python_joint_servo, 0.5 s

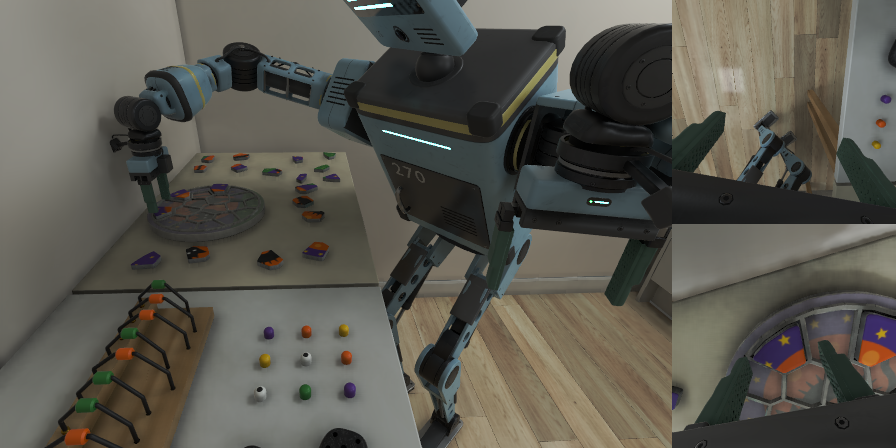R joints -29 126 47 81 110 -74 58, 566 -447 59, 0 0 -100, -64 -76 0, 66. L joints 122 73 -60 121 -73 115 -90, 392 363 201, 0 0 -100, 61 -79 0, 110. Torso joints 324. Base. Camera 773 445 439, -58 -66 -48, -76 65 1
right.servo_j([-0.503, 2.193, 0.814, 1.411, 1.917, -1.300, 1.005])
right.gripper.move(0.066)
left.servo_j([2.130, 1.269, -1.042, 2.116, -1.281, 2.012, -1.578])
left.gripper.move(0.110)
torso.move(0.324)
base.move(0.000, 0.000, 0.000)

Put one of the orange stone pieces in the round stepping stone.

right.servo_j([-0.326, 1.876, 0.778, 1.507, 1.769, -1.445, 0.774])
left.servo_j([2.130, 1.270, -1.042, 2.115, -1.281, 2.012, -1.579])
